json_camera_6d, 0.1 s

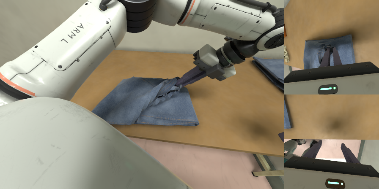R 444 126 252, 0 67 74, 97 19 -18, 84. L 171 -50 423, -42 34 84, 87 40 28, 11. Base. Head 35 48. Camera 1184, 0 -67 -74
{"right": {"position": [0.444, 0.126, 0.252], "rotation": [0.260, -0.718, 0.646, 0.966, 0.191, -0.176], "gripper": 0.084}, "left": {"position": [0.171, -0.050, 0.423], "rotation": [0.238, -0.852, 0.466, 0.875, 0.397, 0.278], "gripper": 0.011}, "base": [0.000, 0.000, 0.000], "head": [0.611, 0.837]}

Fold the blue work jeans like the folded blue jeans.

{"right": {"position": [0.444, 0.127, 0.252], "rotation": [0.260, -0.718, 0.646, 0.966, 0.192, -0.175], "gripper": 0.083}, "left": {"position": [0.185, -0.035, 0.440], "rotation": [0.255, -0.848, 0.465, 0.846, 0.429, 0.317], "gripper": 0.006}, "base": [0.000, 0.000, 0.000], "head": [0.611, 0.837]}
